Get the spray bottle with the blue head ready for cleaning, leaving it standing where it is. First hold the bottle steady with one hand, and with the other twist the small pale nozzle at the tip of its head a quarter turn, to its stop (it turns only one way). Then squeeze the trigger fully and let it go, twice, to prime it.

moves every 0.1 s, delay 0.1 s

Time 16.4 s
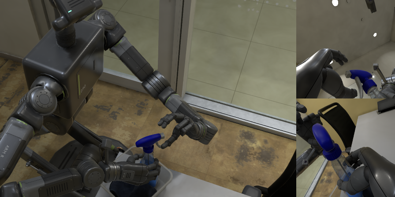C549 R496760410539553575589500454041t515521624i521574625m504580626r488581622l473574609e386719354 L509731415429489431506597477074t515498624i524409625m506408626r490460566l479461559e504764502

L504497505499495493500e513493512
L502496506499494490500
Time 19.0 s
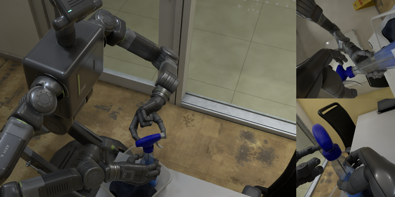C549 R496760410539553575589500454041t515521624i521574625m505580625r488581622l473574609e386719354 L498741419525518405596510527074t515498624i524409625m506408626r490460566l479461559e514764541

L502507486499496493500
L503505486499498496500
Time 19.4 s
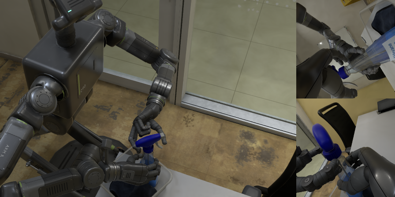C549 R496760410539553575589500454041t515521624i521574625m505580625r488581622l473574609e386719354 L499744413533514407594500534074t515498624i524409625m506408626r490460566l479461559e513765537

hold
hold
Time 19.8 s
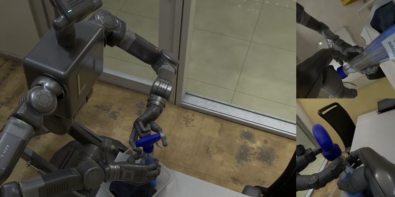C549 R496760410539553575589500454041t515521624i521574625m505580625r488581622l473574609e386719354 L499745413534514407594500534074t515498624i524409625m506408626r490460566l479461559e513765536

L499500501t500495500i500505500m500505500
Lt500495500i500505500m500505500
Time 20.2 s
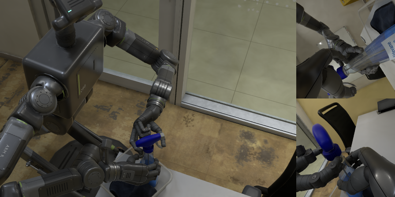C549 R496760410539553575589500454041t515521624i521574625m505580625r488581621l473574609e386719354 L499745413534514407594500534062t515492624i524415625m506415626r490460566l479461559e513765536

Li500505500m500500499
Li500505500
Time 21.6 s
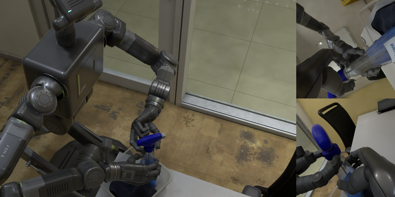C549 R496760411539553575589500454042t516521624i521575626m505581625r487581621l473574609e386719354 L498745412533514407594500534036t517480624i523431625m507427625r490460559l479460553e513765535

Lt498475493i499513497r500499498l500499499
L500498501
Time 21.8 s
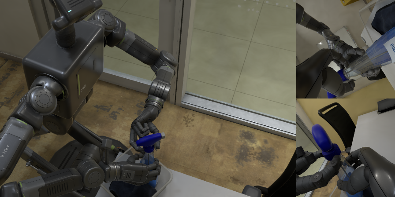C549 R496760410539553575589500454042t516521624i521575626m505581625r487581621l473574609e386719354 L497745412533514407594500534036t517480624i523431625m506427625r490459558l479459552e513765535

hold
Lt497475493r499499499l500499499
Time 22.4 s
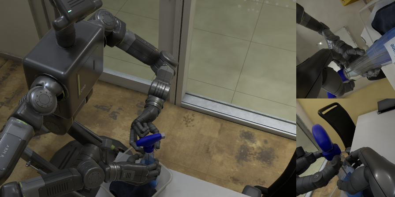C549 R496760410539553575589500454042t516521624i521575626m505581625r487581621l473574609e386719354 L497745412533514407594500534036t516480624i523430625m506427625r490458556l478458551e513765535

L501498502t498487497i500507498m500507498
L502498502t500501500i500500501m500501500
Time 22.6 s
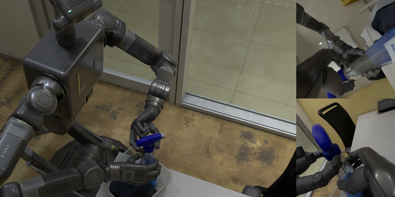C549 R496760410539553575589500454042t516521624i521575626m505581625r487581621l473574609e386719354 L497745412533514407594500534036t516480624i523430625m506427625r490458556l478458551e513765535

L503498502i500499500m500499500
L503499503t500499500i500499500m500499500
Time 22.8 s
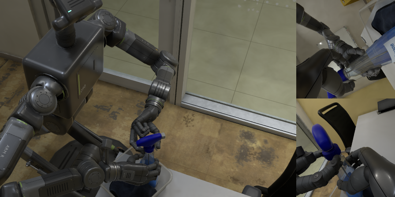C549 R496760410539553575589500454042t516521624i521575626m505581625r487581621l473574609e386719354 L498745412533514407594500534041t517483624i524429625m506425625r490458556l478458551e513765535

L503500502t500495499
L503500502t501495499i499501499m500501499
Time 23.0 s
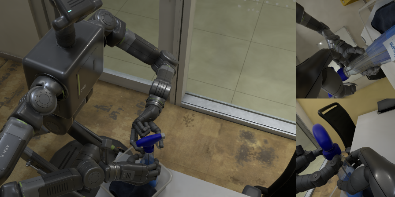C549 R496760410539553575589500454042t516521624i521575626m505581625r487581621l473574609e386719354 L498744412533514407594500534051t516489625i524425626m506421626r490458556l478458551e513765535

Lt501499500i499494499m499496499r500500503l500501503
Lt501503500i500488499m499490499r500501503
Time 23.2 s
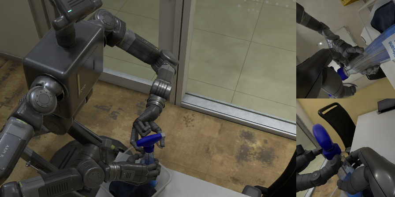C549 R496760410539553575589500454042t516521624i521575626m505581625r487581621l473574609e386719354 L499744412533513407594500534055t515491624i524423626m506419626r490458556l478458551e513765536

Lt501503500i500487499m500490499r500502507l501502506
Lt501504500i500493500m500494500r500500504l500501503
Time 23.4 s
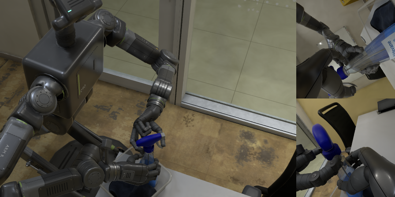C549 R496760410539553575589500454042t516521624i521574625m505580625r487581621l473574609e386719354 L499745413534514407594499534060t515492624i523417625m506415625r490458558l478459553e513764536

L500499501t500502500i500500501m501501500r500500503l500500503
Lt499496500i501504500m500502500r500501504l501501503
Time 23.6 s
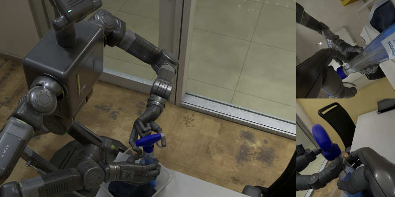C549 R496760410539553575589500454041t516521624i521574625m505580625r487581621l473574609e386719354 L499745412534514407594500534070t516494624i523410625m506409625r490459562l478460556e513765536

Lt499493500i501506500m500505500l501501503
L499499501i500505500m500505500
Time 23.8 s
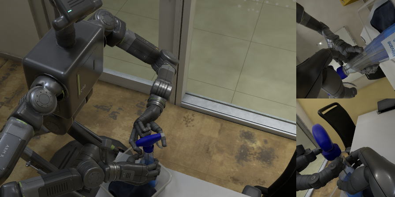C549 R496760410539553575589500454041t516521624i521574625m505580625r487581621l473574609e386719354 L499745412534514407594500534068t515494624i523412625m506410625r490459564l478460558e513765536

Lt500499500i500506500m500505500
Li500505500m500505500
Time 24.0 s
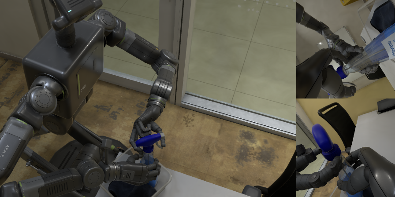C549 R496760410539553575589500454041t515521624i521574625m505580625r487581621l473574609e386719354 L499745412534514407594500534061t515490624i524416625m506414625r490460566l479461559e513765536

Li500505500m500501500
Lt500497500i500501500m500501500
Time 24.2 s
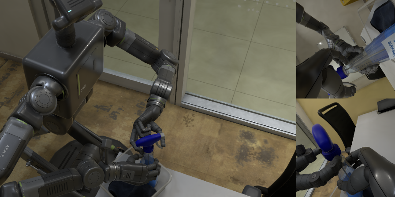C549 R496760410539553575589500454041t515521624i521574625m505580625r487581621l473574609e386719354 L499745412534514407594500534059t515491624i524419625m506416625r490460566l478461559e513765536

Lt501484499i499505499m500506499r500499498l500500499
Lt502473496i499511499m500511498r500500497l501500497
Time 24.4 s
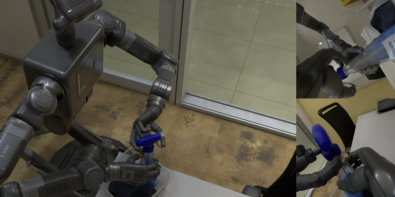C549 R496760410539553575589500454041t515521624i521574625m505580625r487581621l473574609e386719354 L499745412533514407594500534059t515492624i524420625m506416625r490460566l478461560e513765536

Lt502468494i499514498m500514497r500500497
Lt502472495i499514498m500514497r500500497l501499497
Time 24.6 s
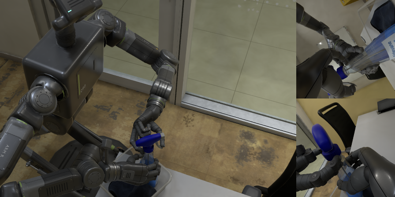C549 R496760410539553575589500454041t515521624i521574625m505580625r487581621l473574609e386719354 L499745412534514407594500534053t515487624i523421625m506417625r490460564l478461558e513765536

L499499501t500475494i499519497m500519496r500500497
Rr501499500 L499499501t499478494i499520496m500519495r500500497l500500498
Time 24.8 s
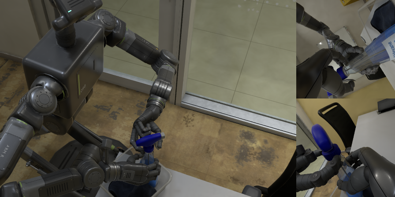C549 R496760411539553575589500454042t515521624i521574625m505580625r487581621l473574609e386719354 L499745412533514407594500534041t517478623i523423625m506420624r490460562l479461556e513765536

L498499501t499478494m499518496r500500497l500500498
L498499501i499516497l500499498
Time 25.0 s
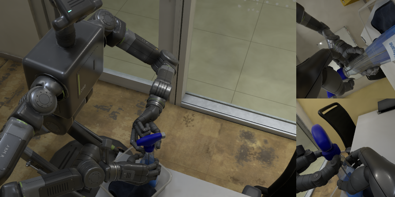C549 R496760411539553575589500455042t516521624i521574626m505581625r488581621l473574609e386719354 L498745412533514407594500534036t517477624i523427625m506424624r490460561l479460555e513765535

L498499500t498477493i499515497r500499497l500499498
L498499500
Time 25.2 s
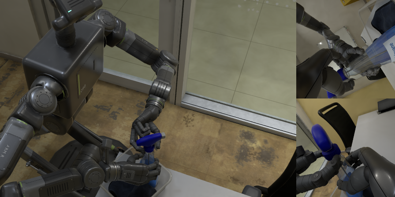C549 R496760411539553575589500454042t516521624i521574626m505581625r488581621l473574609e386719354 L498745412533514407594500534036t517478624i523428625m506425625r490460559l479460554e513765535

L498498501t498475493m500514496l500499498
hold
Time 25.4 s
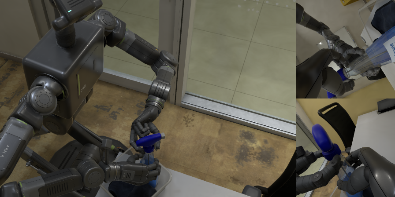C549 R496760410539553575589500454042t516521624i521574626m505581625r488582621l473574609e386719354 L498745412534514407594500534036t517478624i523429625m506425625r490459557l478459552e513765535

Li499513497m500513496r500499499
hold
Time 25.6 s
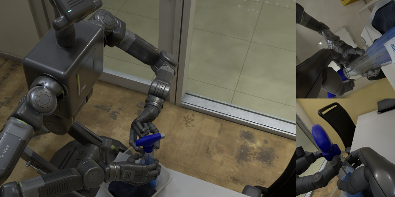C549 R496760410539553575589500454043t516520624i521574626m505581625r488582621l473574609e386719354 L497745412533514407594500534036t517478624i523429625m506425625r490459557l478459551e513765535

hold
L501499502t498484496i500508498m500508498
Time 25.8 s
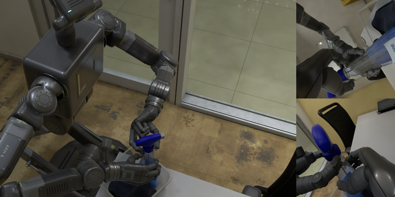C549 R496760410539553575589500454043t516520624i521574626m505581625r488582621l473574609e386719354 L497745412533514407594500534036t517478624i523429625m506425625r490458556l478458551e513765535

L502499502t500497500i500501500m500501500
L503499502t500501500i500499500m500499500
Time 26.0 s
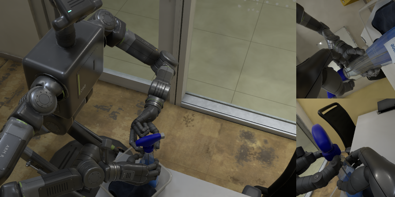C549 R496760410539553575589500454043t516520624i521574626m505581625r488582621l473574609e386719354 L497745412533514407594500534036t517479624i523429625m506425625r490458556l478458551e513765535

L503499502t500501500i500499500
L503499502t500497499m500501499
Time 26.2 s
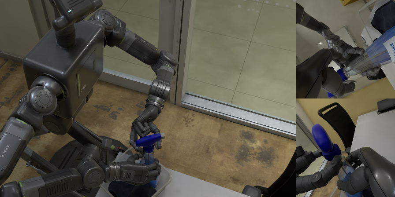C549 R496760410539553575589500454043t516520624i521574626m505581625r488582621l473574609e386719354 L498745412534514407594500534046t516485625i524425626m506422626r490458556l478458551e513765535

L503499502t501495499i500501499m500501499
Lt501499499i500496499m500497499r500501502l500501502
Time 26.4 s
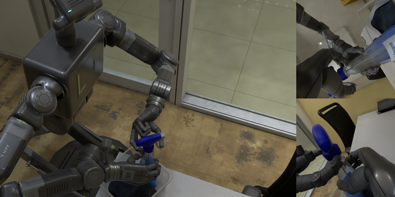C549 R496760410539553575589500454042t516520624i521574626m505581625r488582621l473574609e386719354 L499745412534514407594500534053t515489625i524423626m506419626r490458556l478458551e513765535

Lt501504500i499490500m500491500r500501503l500501503
L500500501t501505500i499489500m500490500r500501507l501503504
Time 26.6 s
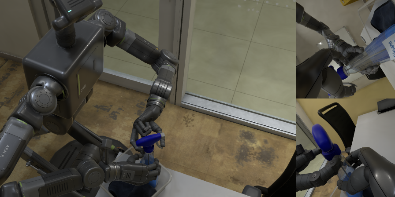C549 R496760410539553575589500454042t516520624i521574626m505581625r488582621l473574609e386719354 L499744412534514407594499534057t515490624i524420625m506417625r490459557l478459551e514764536

Li500493500m500493500l501501505
Lt500502500i501499500m499500500r500500504
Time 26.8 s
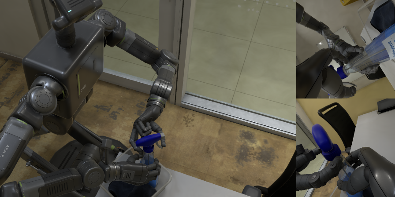C549 R496760410539553575589500454042t515521624i521574625m505581625r488581621l473574609e386719354 L499745412534514407594499534066t515493624i523413625m506410625r490460560l478460554e514764536

Rt500506499i500497500m500498500r500499500 L499498504t500505500i501497500m500498500r500500502l500500503
Rt500499500i500501500m500501500r500501500 L497498509t500508500i500492500m500494500r500500502
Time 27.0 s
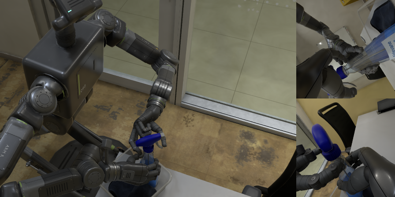C549 R496760410539553575589500454042t515521624i521574625m505580625r488581621l473574609e386719354 L499745412534514407594500534070t515495624i524411625m506408625r490460564l479461557e513764536

Rl500501500 L496497516500500501500i500493500m500495500r500500502l500500502
R499499501t500498500i500502500m500502500r500502500l500502500 L495495522499499502500m500497500
